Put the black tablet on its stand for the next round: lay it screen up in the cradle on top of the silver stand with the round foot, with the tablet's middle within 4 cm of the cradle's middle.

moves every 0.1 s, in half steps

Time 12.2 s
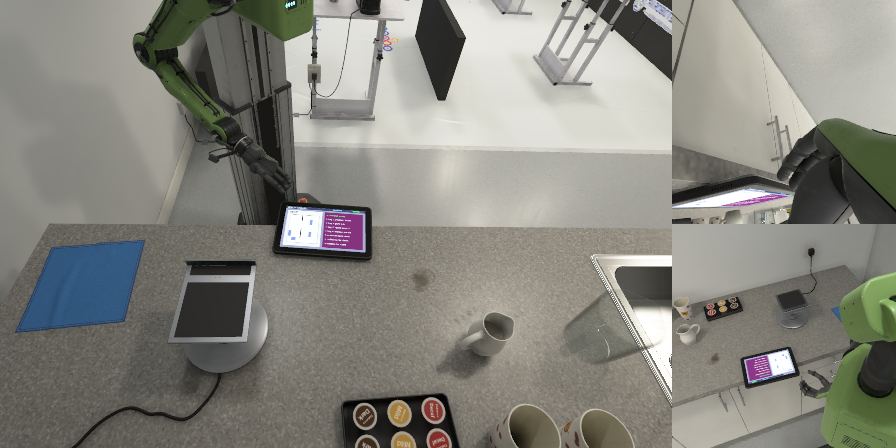C553 R465683421558482420553583519045t515517624i521576625m504576625r488577622e379627492

R481528486457476532500
R490526477459478531500
R495524469462480527500
R499520464466482523500
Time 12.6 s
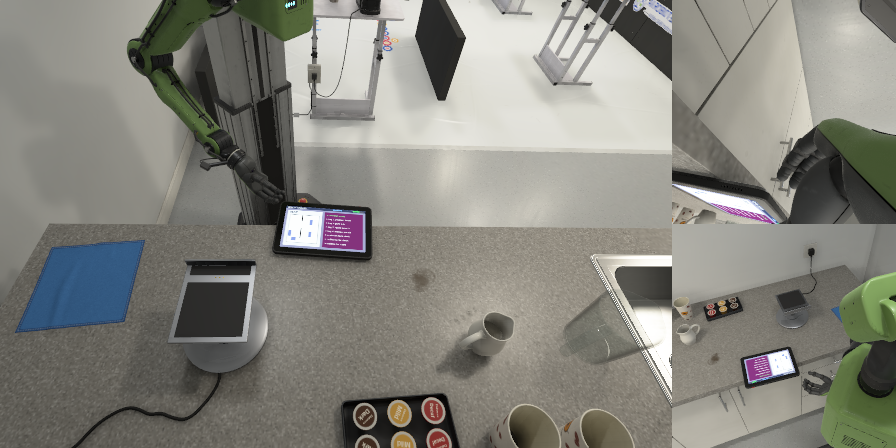C553 R463688417575475439531595499045t515517624i521576625m504576625r488577622e378629484

R501516464470486520500
R502510476481492512500
hold
hold
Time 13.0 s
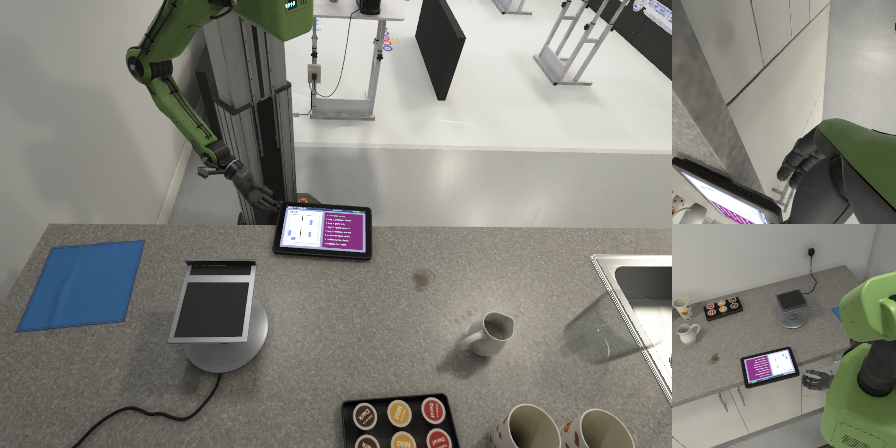C553 R463690412582474448522597486045t515517624i521576625m504576625r488577622e379631479

R502500502
hold
hold
R524500482500506500500t500505500i500495500m500495500r500495500
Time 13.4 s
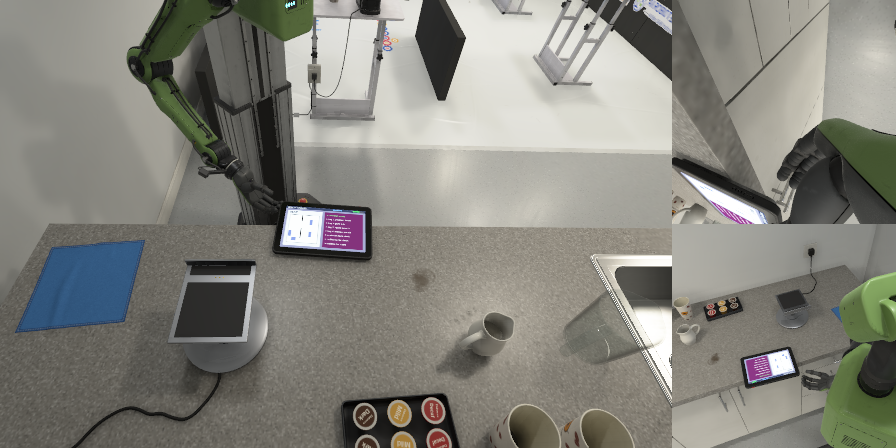C553 R463690412581474448522597487045t515517624i521576625m504576625r488577622e379631479

R545500464500510500500
R554498458500510500500t500505500i500495500m500495500r500495500
R549500462500510500500i500498500m500499500
R543500468500508500500t501510498i500494499m500497499
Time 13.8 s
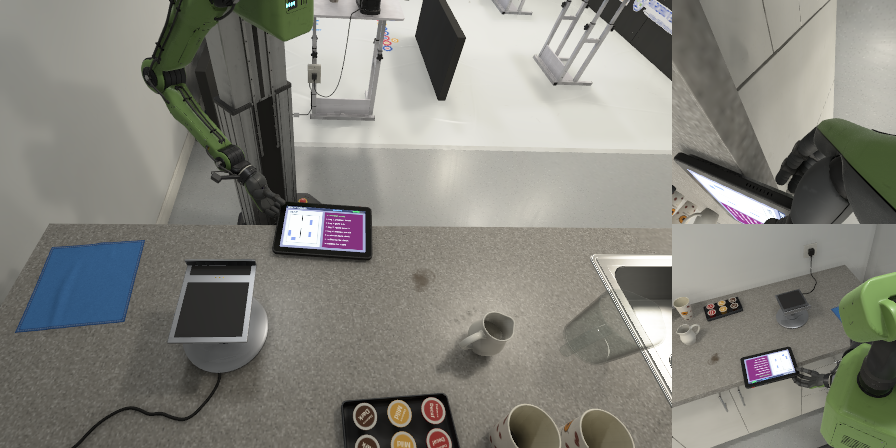C553 R473690404577474442521597485034t515522624i521570625m504571625r488571622e387638478

R534500475500506500500t500502500i500498500m500499500
R521500486500504500500t501507499i500496499m500497500
R508500495t500497501i500503501m500501501
Ri500503500
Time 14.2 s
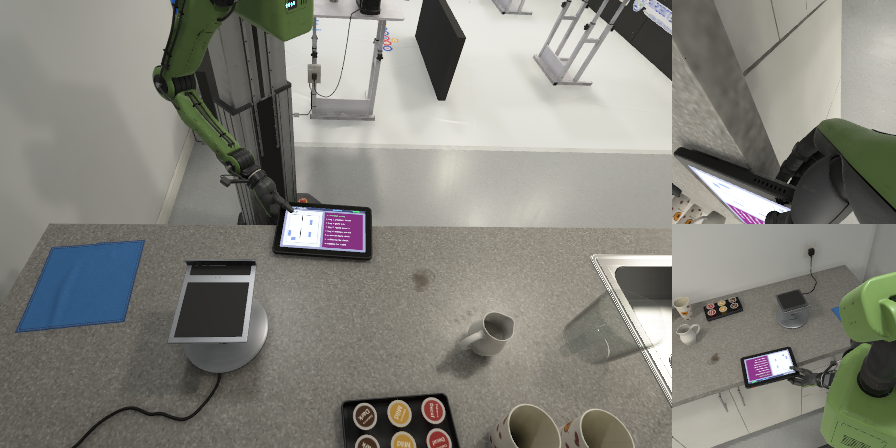C553 R478691400575474439521597484025t515528624i521567625m504569625r488571622e392642478

Rm500501500
Rt500504500i500495500m500495500r500495500
Ri500496500
Rt500505500i500496500m500495500r500495500
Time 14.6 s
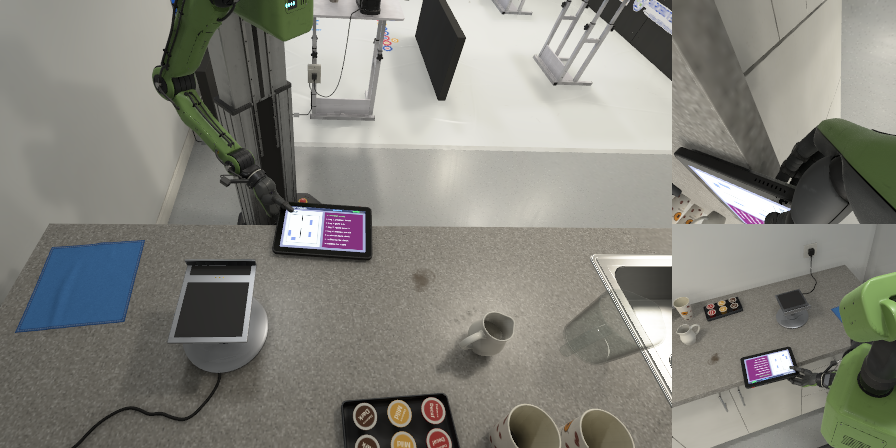C553 R478690400575474439521597484023t515528624i521566625m504566625r488567622e392642477

Rt500504500i500495500m500495500r500495500
Rt500504500m500495500r500495500
Rt500504500i500495500m500495500r500494500
Rt500504500i500495500m500500499r500494500
